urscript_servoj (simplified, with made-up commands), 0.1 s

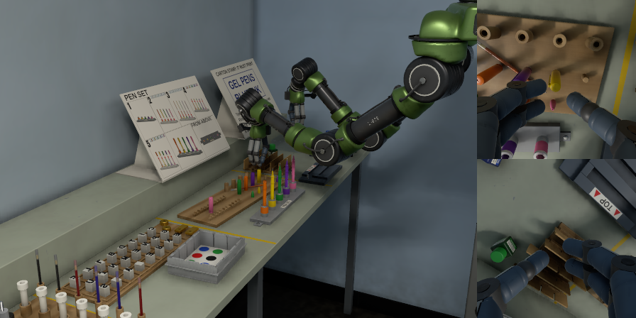R joints 1 35 101 -28 -103 -149, 644 -278 1023, 0 0 -100, -69 72 0, 14, tips 0 -16 146, 12 15 147, -12 16 147. L joints -15 45 68 40 -101 112, 677 -11 946, 0 1 -100, -9 -100 -1, 20, tips 0 19 145, 12 -18 146, -12 -18 146. Torso joints 575. Base. Camera -95 1711 1545, 42 -85 -30, -90 -44 0
right: servoj([0.0095, 0.6029, 1.7671, -0.4913, -1.8021, -2.6034])
right: rq_move(226)
right: set_thumb([0.000, -0.016, 0.146])
right: set_index([0.012, 0.015, 0.147])
right: set_middle([-0.012, 0.016, 0.147])
left: servoj([-0.2624, 0.7774, 1.1846, 0.6970, -1.7654, 1.9482])
left: rq_move(214)
left: set_thumb([0.000, 0.019, 0.145])
left: set_index([0.012, -0.018, 0.146])
left: set_middle([-0.012, -0.018, 0.146])
set_torso([0.575])
set_base([0.000, 0.000, 0.0000])

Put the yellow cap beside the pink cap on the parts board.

right: set_middle([-0.012, 0.015, 0.147])
left: servoj([-0.2641, 0.7792, 1.1680, 0.7012, -1.7546, 1.9412])
left: set_index([0.012, -0.018, 0.147])
left: set_middle([-0.012, -0.018, 0.147])
set_base([0.000, 0.000, -0.0001])
